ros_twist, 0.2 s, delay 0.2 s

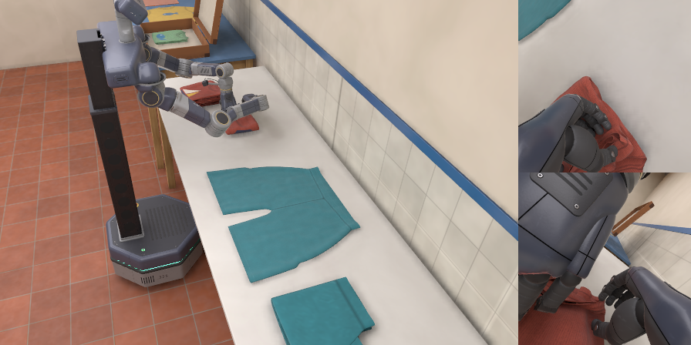R 571 64 40, 1 42 -91, 1 91 42, 29, tips 15 25 125, 21 69 125, 4 69 126, -13 70 122, -27 72 110. L 447 46 42, 0 42 -91, 1 91 42, 25, tips 15 -27 124, 21 -67 125, 4 -67 125, -13 -67 122, -27 -70 110. Base. Camera -56 -1881 1226, 27 74 -62, 94 -33 1

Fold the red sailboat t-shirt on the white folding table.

right_twist: {linear: {x: 0.005, y: 0.002, z: -0.002}, angular: {x: 0.00, y: 0.00, z: 0.00}}
right_gripper: {position: 0.029}
right_thumb: {thumb_x: 0.000, thumb_y: 0.000, thumb_z: 0.000}
right_index: {index_x: 0.000, index_y: 0.000, index_z: 0.000}
right_middle: {middle_x: 0.000, middle_y: 0.000, middle_z: 0.000}
right_ring: {ring_x: 0.000, ring_y: 0.000, ring_z: 0.000}
right_little: {little_x: 0.000, little_y: 0.000, little_z: 0.000}
left_twist: {linear: {x: 0.000, y: -0.001, z: -0.002}, angular: {x: 0.00, y: 0.00, z: 0.00}}
left_gripper: {position: 0.025}
left_thumb: {thumb_x: 0.000, thumb_y: 0.000, thumb_z: 0.000}
left_index: {index_x: 0.000, index_y: 0.000, index_z: 0.000}
left_middle: {middle_x: 0.000, middle_y: 0.000, middle_z: 0.000}
left_ring: {ring_x: 0.000, ring_y: 0.000, ring_z: 0.000}
left_little: {little_x: 0.000, little_y: 0.000, little_z: 0.000}
cmd_vel: {linear: {x: 0.000, y: 0.000}, angular: {z: 0.00}}
